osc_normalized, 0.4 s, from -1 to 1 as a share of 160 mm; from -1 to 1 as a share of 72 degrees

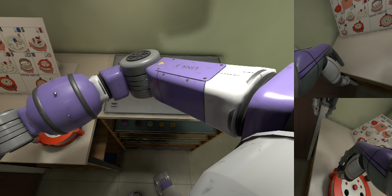R 416 239 82, 3 7 -100, 84 53 6, 15, tips 15 31 124, 24 63 126, 6 60 125, -10 43 56. L 440 444 133, 0 0 -100, -98 -18 0, 22, tips 15 -21 124, 15 -72 125, 6 -43 74, -10 -40 66. Base. Head -29 60. Camera 130 -33 534, 44 -25 -86, -49 -87 0

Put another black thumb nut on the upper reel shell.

[0.008, -0.002, -0.018, 0.000, 0.000, 0.000, 1.00, -0.006, -0.019, 0.006, 0.006, 0.012, 0.002, 0.000, 0.012, 0.001, 0.000, -0.007, 0.020, 0.000, 0.000, 0.000, 0.000, 0.000, 0.000, 0.55, 0.000, 0.000, 0.000, 0.000, 0.000, 0.000, 0.000, 0.000, 0.000, 0.000, 0.000, 0.000, 0.000, 0.000, 0.000, 0.000, 0.000]
